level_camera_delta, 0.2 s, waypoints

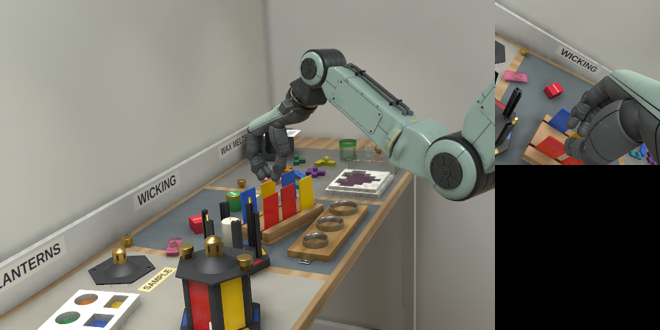R 16 410 1261, -4 100 3, -73 -5 69, 10, tips 20 42 148, 30 71 149, 8 72 149, -14 49 78. Base. Camera 562, -2 29 96, 100 8 0

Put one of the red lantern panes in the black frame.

R497525505501499500505t500497501i500502501m500502501r500500502 B500500500
